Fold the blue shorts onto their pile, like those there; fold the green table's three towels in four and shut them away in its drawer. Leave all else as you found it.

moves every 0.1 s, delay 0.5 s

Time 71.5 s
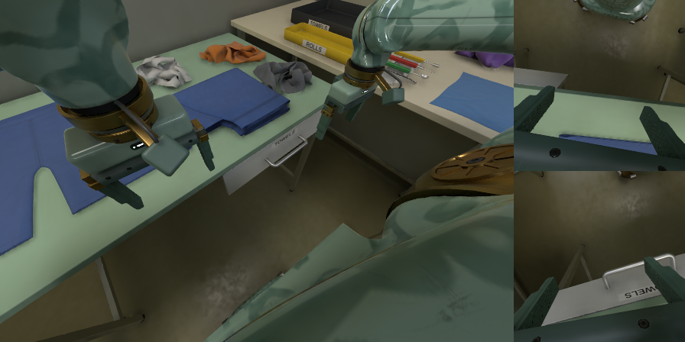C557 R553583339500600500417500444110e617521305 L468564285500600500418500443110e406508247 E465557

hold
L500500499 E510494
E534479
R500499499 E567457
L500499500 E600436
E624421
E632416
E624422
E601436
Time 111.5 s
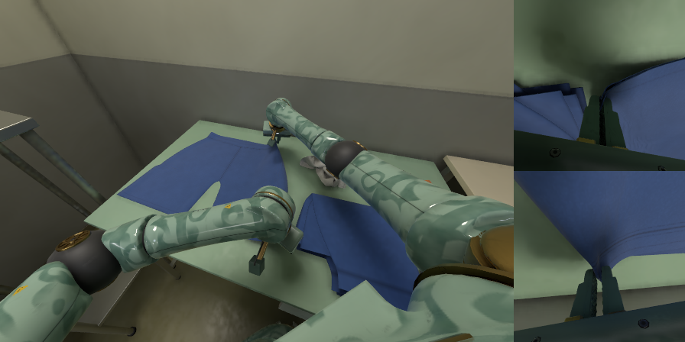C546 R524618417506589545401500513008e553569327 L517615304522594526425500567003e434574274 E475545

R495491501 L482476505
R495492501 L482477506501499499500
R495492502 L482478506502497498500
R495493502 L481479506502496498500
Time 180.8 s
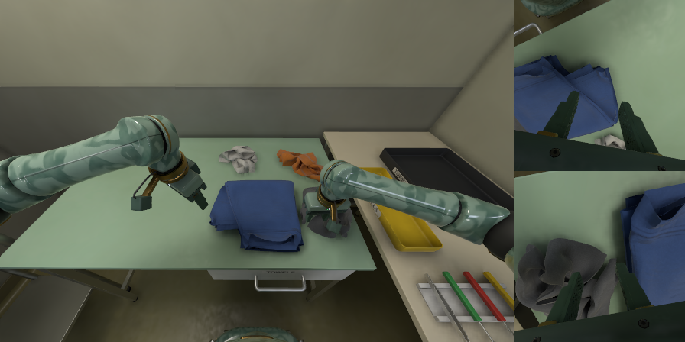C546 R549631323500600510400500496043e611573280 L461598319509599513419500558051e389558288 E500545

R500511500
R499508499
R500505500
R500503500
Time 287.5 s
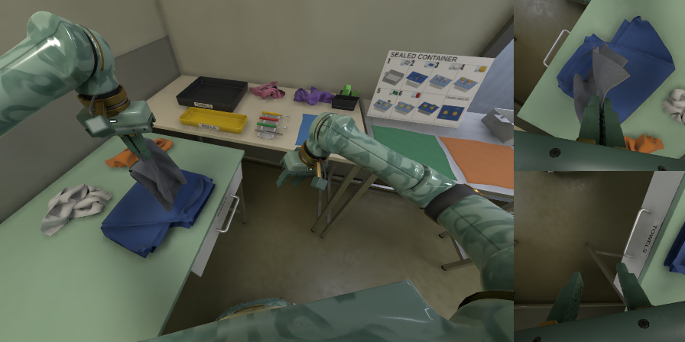C551 R520614328464593506408466481043e600586290 L433578326499600500401499484003e385545276 E490550

R476525498498513514500
R478525500498512514500
R479525502497511513500
R481525503498508508500
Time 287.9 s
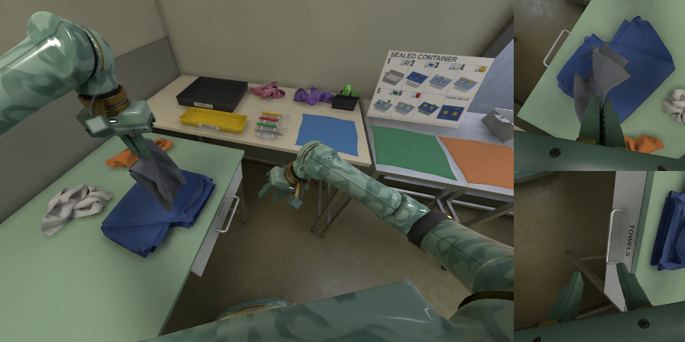C551 R507626325448585510415448499043e593599281 L433578327499600500401499484003e385545276 E490550

R482525504
R484524504
R485523504
R486523503
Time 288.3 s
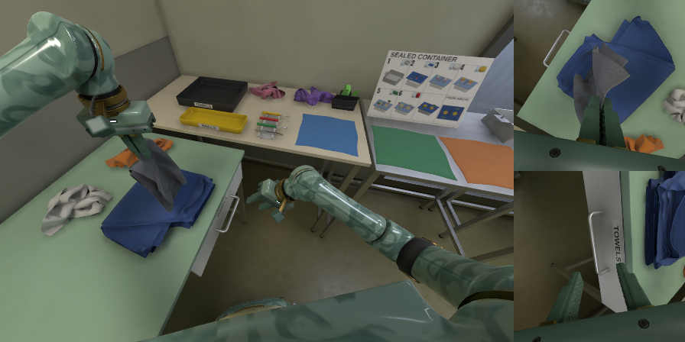C551 R497636324435574517428432516043e587608269 L433578327499600500401499484003e385545276 E490550

R487522502
R488522503
R490520503
R494512501
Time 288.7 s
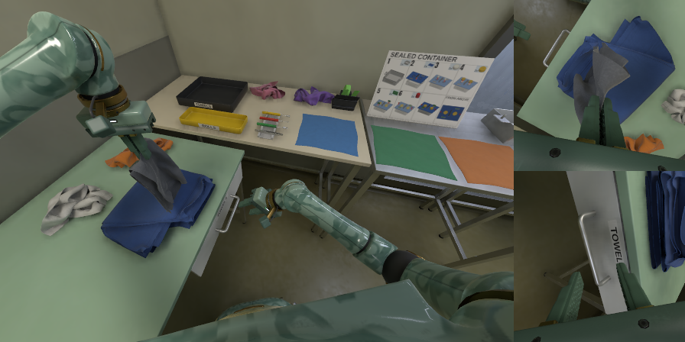C551 R490646326432571519432429520043e581611268 L433578326499600500401499484003e385545276 E490550

hold
hold
hold
R498504501500500500495
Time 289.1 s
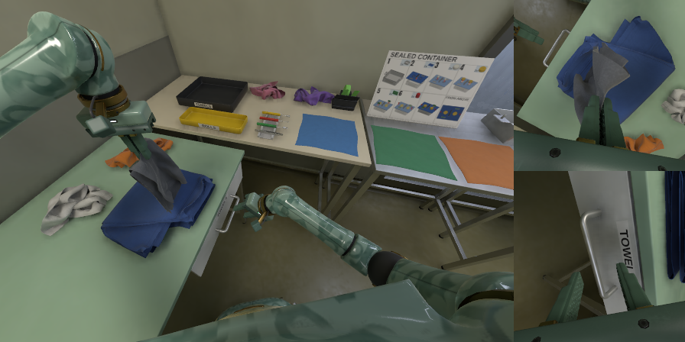C551 R484657328432571519432429520043e573613268 L433578326499600500401499484003e385545276 E490550

R496508502
R495510502501499500497
R495510501
R494510501
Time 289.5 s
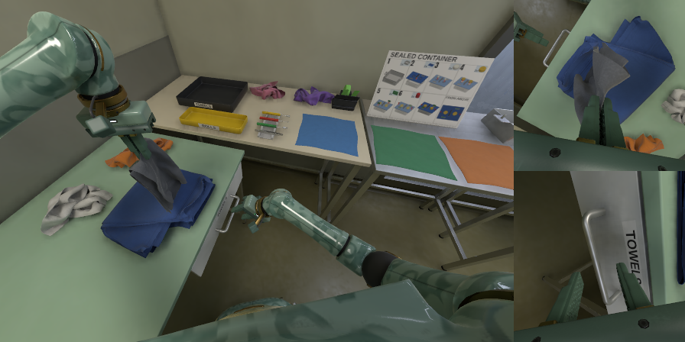C551 R483659328432571519432429520043e572613268 L433578327499600500401499484003e385545276 E490550

R492510502
R491510503
R490510503
R489510502
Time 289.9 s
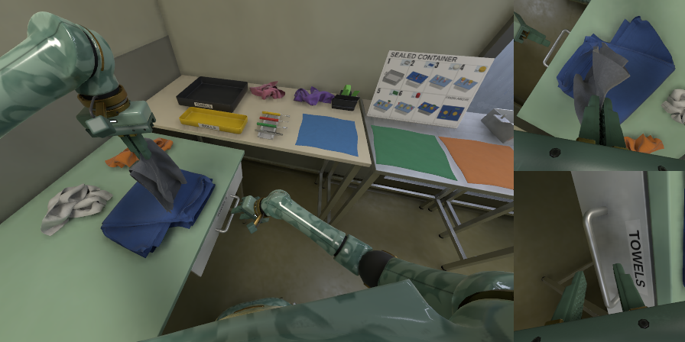C551 R481662329432571519432429519035e570613268 L433578326499600500401499484003e385545276 E490550

R489509502
R493506501
hold
hold
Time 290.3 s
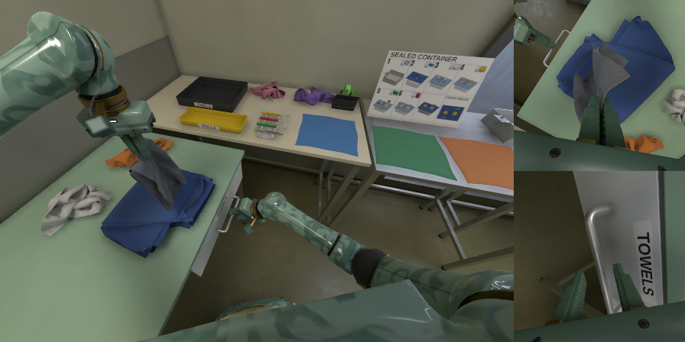C551 R478666330432571519432429519035e566613269 L433578326499600500401499484003e385545276 E490550

R500499500
R500499500500500500464
hold
hold
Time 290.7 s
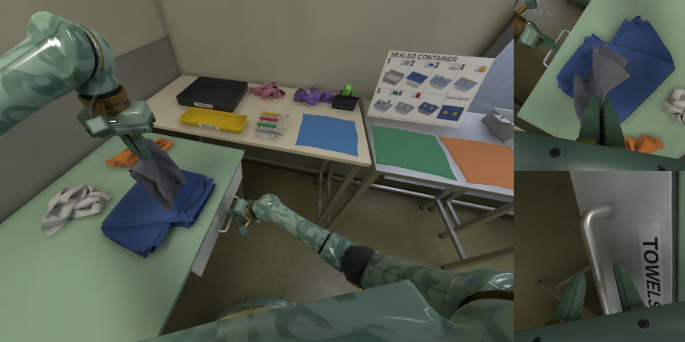C551 R474670331432571519432429519035e561613271 L433578326499600500401499484003e385545276 E490550

hold
hold
hold
R502500500
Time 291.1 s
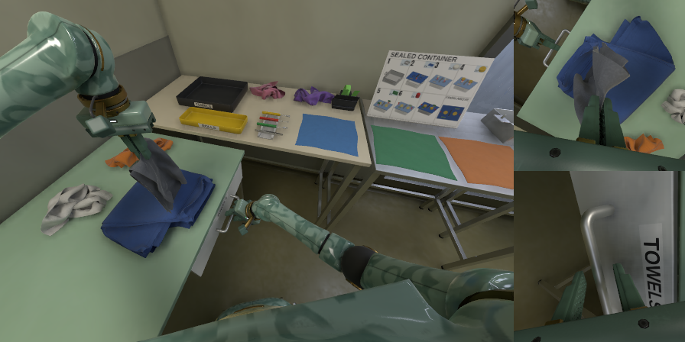C551 R474670331432571519432429519027e561613271 L433578326499600500401499484003e385545276 E490550

R503500499
R506500499
R508500498
R510500497
R513500497
R515500496
R517500495
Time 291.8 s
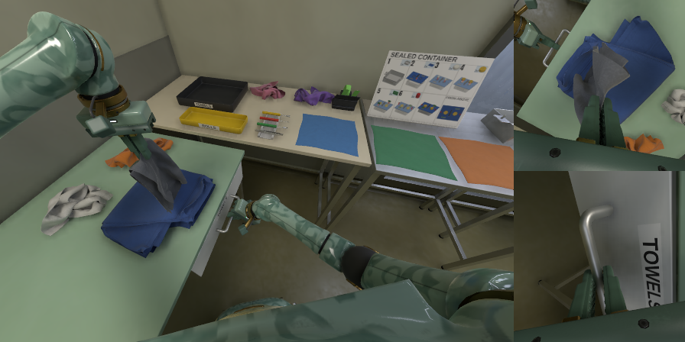C551 R474670331432570519432429519011e562613271 L433578326499600500401499484003e385545276 E490550

R518500495
R519500495
R520500495
R520500495
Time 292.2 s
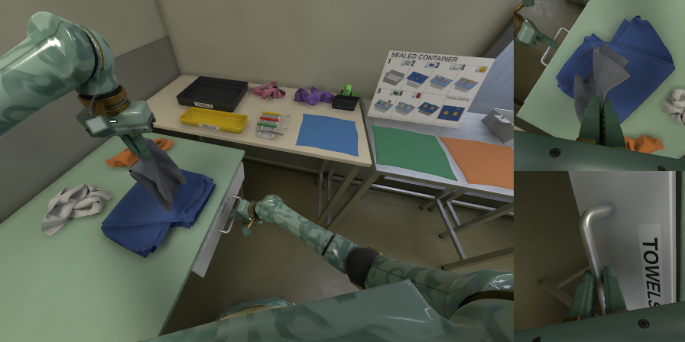C551 R477670330432570519432429519011e564613270 L433578326499600500401499484003e385545276 E490550

R513500497
hold
R501500500
hold
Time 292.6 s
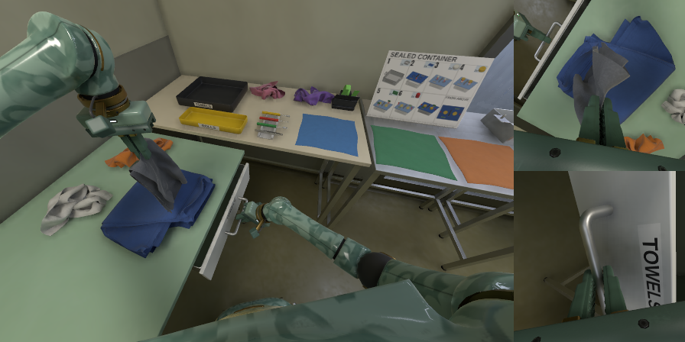C551 R485670327432570519432429519011e572614267 L433578326499600500401499484003e385545276 E490550

hold
hold
hold
hold
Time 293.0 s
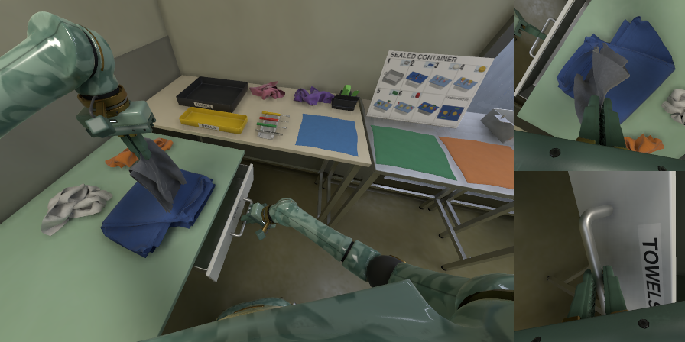C551 R488670327432570519432429519011e575613266 L433578327499600500401499484003e385545276 E490550

R509500498500500499504
R517501496
R522501494
R522501494
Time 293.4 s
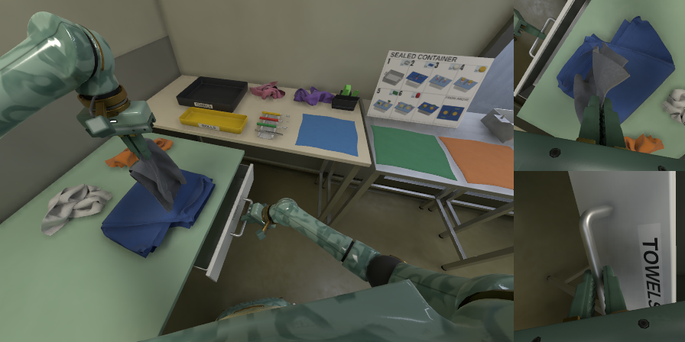C551 R488670327432570519432429519011e575613266 L433578327499600500401499484003e385545276 E490550

R521501495
R521501495
R521501494
R522501494
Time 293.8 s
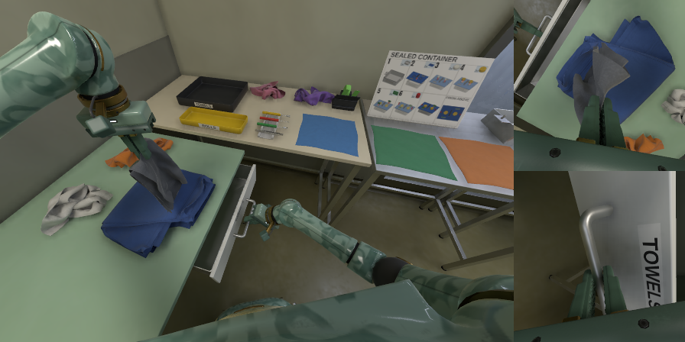C551 R493670325432571519432429519011e578613264 L433578326499600500401499484003e385545276 E490550

R521501494
R521501495
R521502495
R522502494e514496492
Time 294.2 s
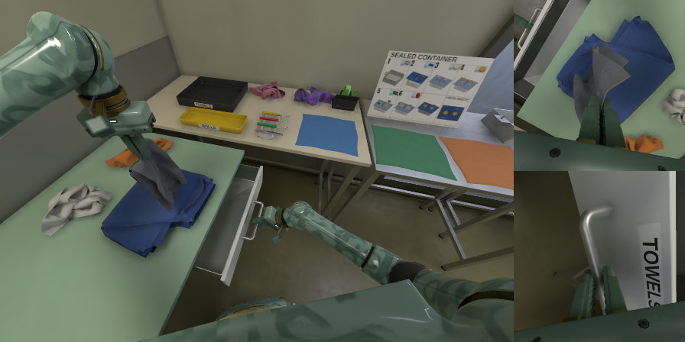C551 R502670323432571519432429519011e587611261 L433578327499600500401499484003e385545276 E490550

R522502494
R521502494
R521502495
R520502495
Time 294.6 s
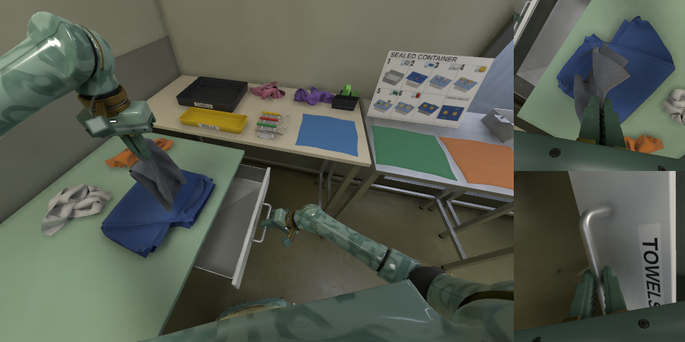C551 R509670321432570520432429519011e592610259 L433578327499600500401499484003e385545276 E490550

R514502497
R506502499
hold
hold
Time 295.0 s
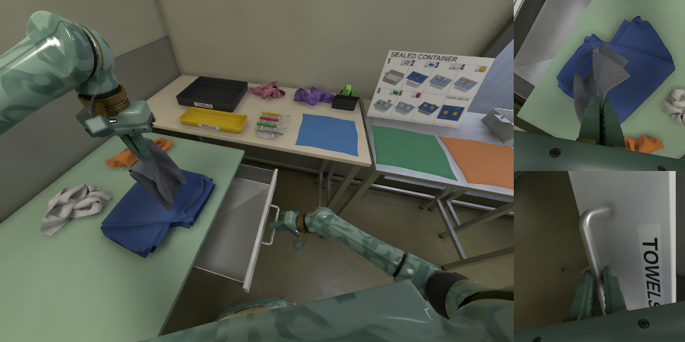C551 R518670318432570520432429519011e598607256 L433578326499600500401499484003e385545276 E490550

hold
hold
hold
hold
hold
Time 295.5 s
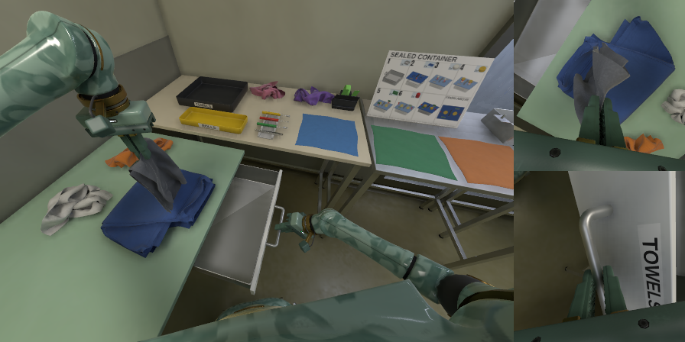C551 R522670317432570519432429519011e602605254 L433578326499600500401499484003e385545277 E490550

hold
R504502499
R507502499
R508502498
R508503498
R509503498
R509503498
R509503498
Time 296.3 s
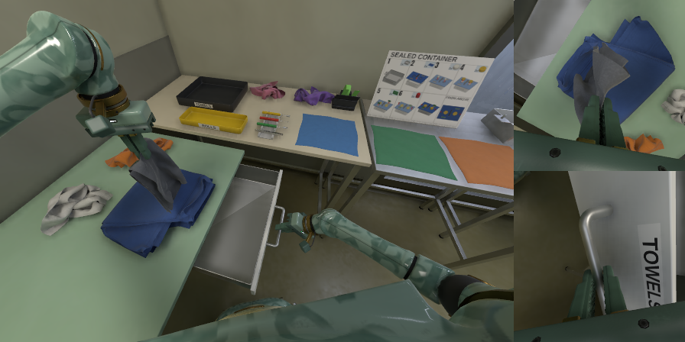C551 R523670317432571519432429519011e603605254 L433578326499600500401499484003e385545276 E490550

R508503498
R509503498
R509503498499500498500
R509503498
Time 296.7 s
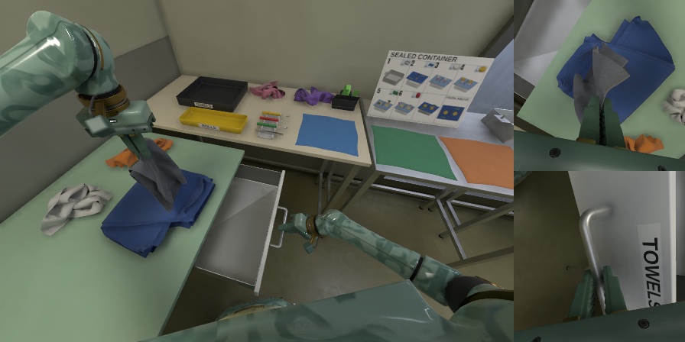C551 R525670316432570520432429519011e605604254 L433578326499600500401499484003e385545277 E490550

R508504498
R509504498
R509504498
hold
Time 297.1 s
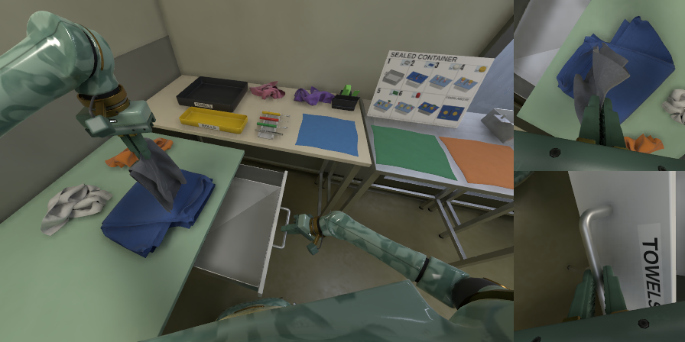C551 R529670315432571519432429519011e607602253 L433578326499600500401499484003e385545277 E490550

hold
R502504500
hold
hold
